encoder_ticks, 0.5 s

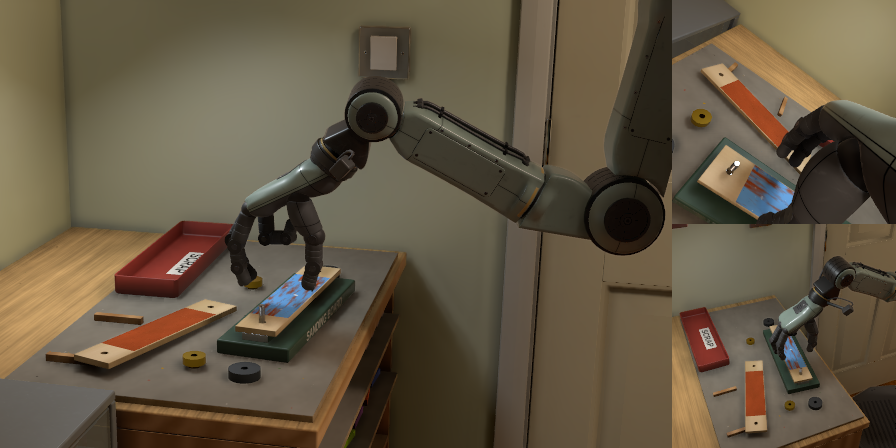R joints -27 4 113 -10 -82 14, 544 217 946, 0 0 -100, 98 19 0, 68, tips 19 12 148, 31 100 150, 8 100 150, -13 48 80. Torso joints 738. Camera -190 1415 1407, 46 -85 -27, -88 -48 2
1744,2098,3339,1939,1116,2207,68,19,12,148,31,100,150,8,100,150,-13,48,80,738

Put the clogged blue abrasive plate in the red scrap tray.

1749,2077,3281,1940,1195,2217,61,19,18,148,31,96,150,8,96,150,-13,48,79,738
